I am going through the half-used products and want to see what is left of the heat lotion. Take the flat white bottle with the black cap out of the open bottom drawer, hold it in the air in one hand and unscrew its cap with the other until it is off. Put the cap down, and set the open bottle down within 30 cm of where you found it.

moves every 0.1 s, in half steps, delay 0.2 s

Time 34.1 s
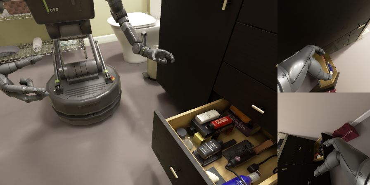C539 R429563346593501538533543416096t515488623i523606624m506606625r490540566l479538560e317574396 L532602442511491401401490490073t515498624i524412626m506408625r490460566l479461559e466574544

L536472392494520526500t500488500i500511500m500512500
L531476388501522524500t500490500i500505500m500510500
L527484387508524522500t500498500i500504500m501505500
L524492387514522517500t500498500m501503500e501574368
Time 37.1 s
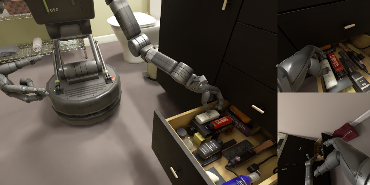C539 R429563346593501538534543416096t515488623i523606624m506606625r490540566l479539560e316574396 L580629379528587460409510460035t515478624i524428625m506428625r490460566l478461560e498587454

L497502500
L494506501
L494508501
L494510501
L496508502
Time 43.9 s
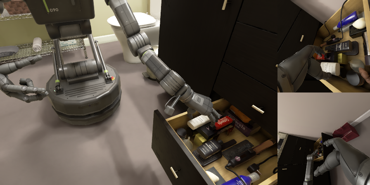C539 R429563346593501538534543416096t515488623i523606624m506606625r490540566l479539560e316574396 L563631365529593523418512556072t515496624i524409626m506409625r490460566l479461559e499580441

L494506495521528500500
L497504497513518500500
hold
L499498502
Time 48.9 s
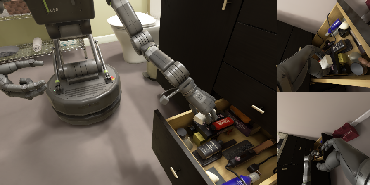C539 R429563346593501538534543416050t515514624i524578626m507580625r490540566l479539560e316574396 L562623364536591523436506577036t516480624i524429625m506428625r490460558l479459553e503580446

Rt500505499i500495499m500497499r500500499l500500499 L433462486509544476500r500499499l500499499
Rt500501500i500499500m500499500r499500500 L422466484508546475500
Rt500505500i500498500m500497500r499500500 L415468483508546475500
Rt500499500i500502500m500500501r500500501 L409468484505546475500m500511496r500499499
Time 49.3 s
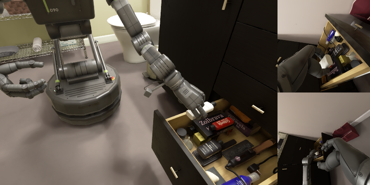C539 R429563346593501538534543416044t515517624i524575625m506577625r490540565l478539559e316574396 L550615361556582515463509592036t516479624i524429625m506428625r490458557l478458551e502585454

R502498501i500501500l501500500 L402468486504548477500
R507502501502498501500m500501500 L397470489502548478500
R515508497503496503500 L393470494502546478500e507504526
R530520492506490505500 L390470497500546479500
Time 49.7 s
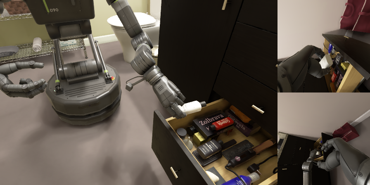C539 R430563346592501538534544417045t515517624i524577625m506577626r490540566l479539559e317574395 L531608357570571496496509599036t516479624i524429625m506428625r490458556l478458551e502587460

R547532487508486509500 L387470502498546480500
R568542487508478515500 L387470507498546483500
R584546487510472519500 L390468513499544483500
R596544491509466523500 L389466517496542483500
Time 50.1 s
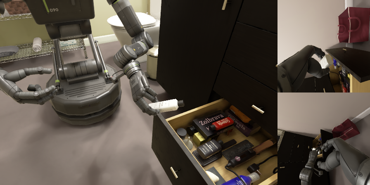C539 R439569344588504547539550423046t515516624i524577625m506577625r490540566l479539559e327575389 L508602356575560472529508595036t516479624i524429625m506428625r490458556l478458551e503588466

R598538496508462528500 L391468521494542485500
R588528501504460529500 L396468528495540488500
R578518503501460533500 L401466532493538489500
R564508501499462536500 L409468531492534491500e511494512
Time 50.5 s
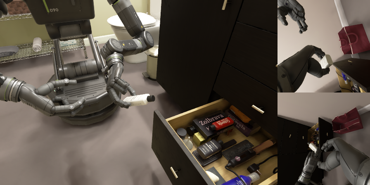C539 R457578344571515569548562437046t515516624i524577625m506577625r490540566l479539559e350570377 L486596359569551449556506583036t516479624i524429625m506428625r490458556l478458551e504588469

R550500503496464539500 L427474528494528492500
R535498508495472535500 L451480519494520495500
R524498515494480532500 L468486513497512497500
R513502519496490520500
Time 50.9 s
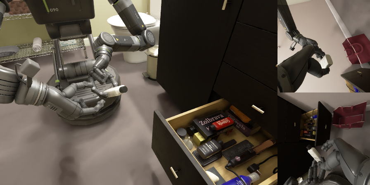C539 R467580345546530583546573449046t515516624i524577625m506577625r490540566l479539559e372555369 L471591364560545434572506569036t516479624i524429625m506428625r490458556l478458551e505588472

R509502521 L495494503
hold
hold
hold
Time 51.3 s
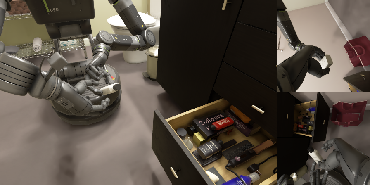C539 R469581349539535585541576450046t515516624i524577625m506577625r490540566l479539559e376552368 L469590365559545432573506568036t516479624i524429625m506428625r490458556l478458551e505588472

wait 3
R497496503 Lt500477494m500511496r499499500
hold
hold
R499496502
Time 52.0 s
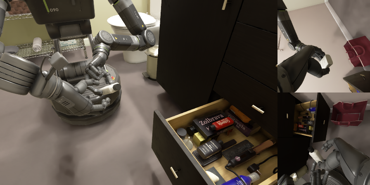C539 R469581349540535585541576449046t515516624i524577625m506577625r490540566l479539559e376552368 L469590365559545433573506568036t516479624i524429625m506428625r490457556l478458551e505588472

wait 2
R502500507t500502500i500499500m500499500
R506504515t500507500i500497500m500496499r500500498l500500499
R508510528502500501500t500502500i500499500m500499500r500500499l500499500
R512512536t500499500r500501500l500500501
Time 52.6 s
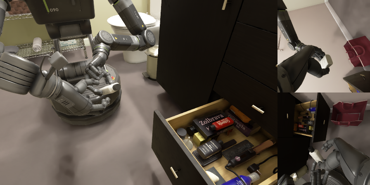C539 R469581349540535585541576449045t515517624i524576625m506576625r490540566l479539559e376553369 L469590365559545433573506568036t515479624i524429625m506428625r489457556l478458551e505588472

R513514537r500500501l500500501
R513510532t500502500i500497500m500497500
R509506523t500504500i500495500m500495500
R506504521i500495500m500495500
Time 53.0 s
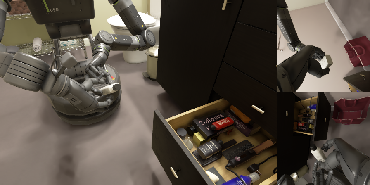C539 R472584356540535585541576450043t515518624i524575625m506576625r490540566l479539560e376556370 L469590365559545433573506568036t515479624i524429625m506428625r489457556l478458551e505588472

Rt500504500i500495500m500495500
Ri500495500m500495500
Rt500503500i500495500m500495500
Rt500503500i500495500m500495500
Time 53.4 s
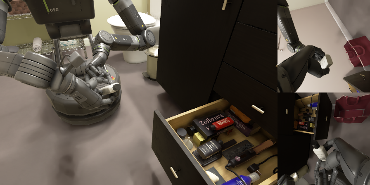C539 R473585359540535585541576450032t515523624i524569625m506569625r490540566l479539560e375557371 L469590365559545433573506568036t515479624i524429625m506428625r489457556l478458551e505588472

Rt500503500i500499500m500500499 L500498500
Rt500504501m500501500
hold
R499498502t500504500
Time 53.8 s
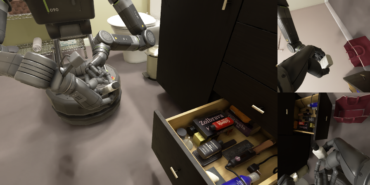C539 R473585358540535585541576450026t515526624i524566626m507567625r490540566l479539560e376557371 L469590365559545432573506568036t515479624i524429625m506428625r489457556l478458551e505588472

Rt500506500
Rt500506500
Rt500505499i499496499m500496499
Rt501516494i498489497m499490496r500500498l500500498
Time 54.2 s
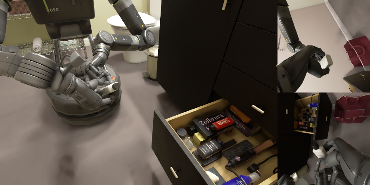C539 R473585358540535585541576450023t516530625i524567626m507568626r490540566l479539560e376557371 L469590365559545433573506568036t515479624i524429625m506428625r489457556l478458551e505588472

Rt502527489i498484495m499485494r500500497l501500497
Rt503530487i498483495m499485494r500500497
Rm499485494r500500497l501501497
Ri498483495r500500497
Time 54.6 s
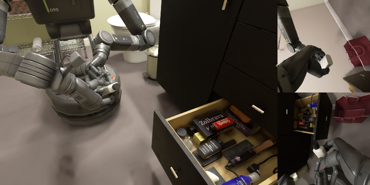C539 R473585359540535585541576450019t515532624i524566625m506566625r490540564l479539558e376557371 L469590365559545432573506568036t515479624i524429625m506428625r489457556l478458551e505588472

Rr500500497l500500498
Rr500500497l500500498
Lt501483496i499508498m500509497
Ri497483494r500501497l500501498 Lt500494499i500503499m500503499
Lt500501500i500499500m500499500
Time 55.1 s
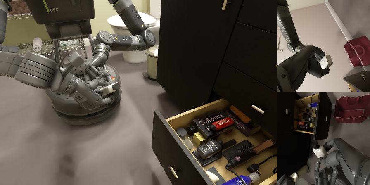C539 R473585359540535585541576450019t515532624i524566626m506566625r490540559l479540553e376557371 L469590365559545433573506568037t515480624i524429625m506427625r489457556l478458551e505588472

Lt500501500i500499500m500499500
Rm500485494r499501499l500501498 Lt500502500i500498500m500498500
Lt500502500i500498500m500498500
Lt500505500i500493500m500495500r500501501l500501501
Rr500501499 Lt500507500i500492500m500493500r500500503l500500503
Lr500502506l500501504
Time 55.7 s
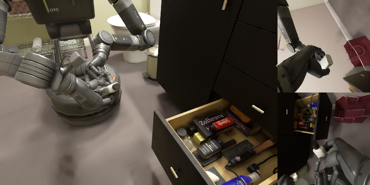C539 R473585358540535585541576450019t515532624i524566626m506566625r490541557l478542551e376557371 L469590365559544432573506568042t515482624i524426625m507424625r489457556l478458551e505588472

Lr500501503l501502506
Lr501503504
Lr501502503l500500502
Lr500501503l500500502
